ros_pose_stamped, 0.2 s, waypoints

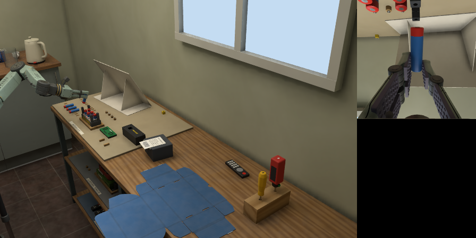R 683 -296 179, 88 -26 -40, 30 95 3, 17. Base. Camera -481 -1953 980, 69 56 -45, 62 -79 -3
pose: {position: {x: 0.6825, y: -0.2961, z: 0.1786}, orientation: {x: 0.136, y: 0.825, z: -0.070, w: 0.544}}
gripper: {position: 0.0167}
base: {forward: 0.0000, left: 0.0000, turn_left: 0.000}

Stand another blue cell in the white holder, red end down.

pose: {position: {x: 0.6740, y: -0.3163, z: 0.1746}, orientation: {x: 0.115, y: 0.760, z: -0.089, w: 0.633}}
gripper: {position: 0.0098}
base: {forward: 0.0000, left: -0.0002, turn_left: 0.000}
